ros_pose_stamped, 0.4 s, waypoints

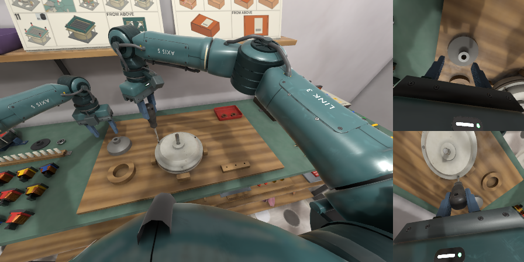R 511 61 243, 1 0 -100, -80 60 -1, 31. L 583 274 120, 1 0 -100, 9 -100 0, 64. Base. Camera 109 -18 518, 70 -16 -70, -22 -98 0
right_pose: {position: {x: 0.5108, y: 0.0613, z: 0.2425}, orientation: {x: -0.448, y: 0.894, z: -0.003, w: 0.003}}
right_gripper: {position: 0.0313}
left_pose: {position: {x: 0.5826, y: 0.2737, z: 0.1201}, orientation: {x: -0.999, y: -0.044, z: -0.004, w: 0.000}}
left_gripper: {position: 0.0637}
base: {forward: 0.0000, left: 0.0000, turn_left: 0.000}

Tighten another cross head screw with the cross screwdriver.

right_pose: {position: {x: 0.5112, y: 0.0636, z: 0.2405}, orientation: {x: 0.007, y: 1.000, z: 0.000, w: -0.001}}
right_gripper: {position: 0.0216}
left_pose: {position: {x: 0.5828, y: 0.2737, z: 0.1200}, orientation: {x: -0.999, y: -0.044, z: -0.004, w: 0.000}}
